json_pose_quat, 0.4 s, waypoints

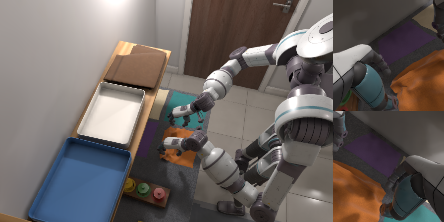R 510 -33 87, 2 1 -100, 100 1 2, 43, tips 21 27 154, 30 90 154, 6 90 154. L 511 161 89, 2 0 -100, -100 1 -2, 58, tips 21 -19 153, 30 -98 154, 6 -97 155. Base. Camera 420 898 1522, 10 -57 -82, -97 -23 4
{"right": {"position": [0.510, -0.033, 0.087], "rotation": [0.005, 0.702, 0.712, 0.009], "gripper": 0.043, "thumb": [0.021, 0.027, 0.154], "index": [0.030, 0.090, 0.154], "middle": [0.006, 0.090, 0.154]}, "left": {"position": [0.511, 0.161, 0.089], "rotation": [0.007, -0.703, 0.711, -0.009], "gripper": 0.058, "thumb": [0.021, -0.019, 0.153], "index": [0.030, -0.098, 0.154], "middle": [0.006, -0.097, 0.155]}, "base": [0.000, 0.000, 0.000]}

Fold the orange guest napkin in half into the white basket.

{"right": {"position": [0.494, -0.032, 0.089], "rotation": [0.004, 0.708, 0.706, 0.007], "gripper": 0.042, "thumb": [0.021, 0.027, 0.153], "index": [0.030, 0.090, 0.155]}, "left": {"position": [0.498, 0.163, 0.090], "rotation": [0.007, -0.703, 0.712, -0.007], "thumb": [0.021, -0.020, 0.154], "middle": [0.006, -0.097, 0.154]}}
